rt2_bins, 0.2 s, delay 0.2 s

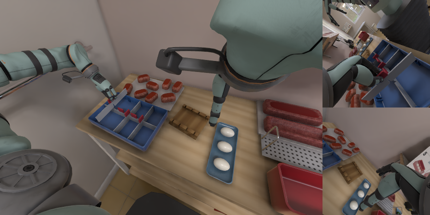R 342 23 302, 0 0 -100, 100 0 0, 81, tips 13 -10 103, 18 89 104, 3 90 105. L 397 438 115, 6 -2 -100, 5 100 -2, 2, tips 13 -32 104, 18 -46 106, 4 -47 105. Base. Head 26 41. Camera 137 39 490, 58 33 -74, 43 -90 -6

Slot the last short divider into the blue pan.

0 128 128 128 128 128 128 0 128 128 128 128 128 128 128 128 128 127 128 124 126 129 128 255 128 128 128 128 128 128 128 128 128 128 128 128 128 128
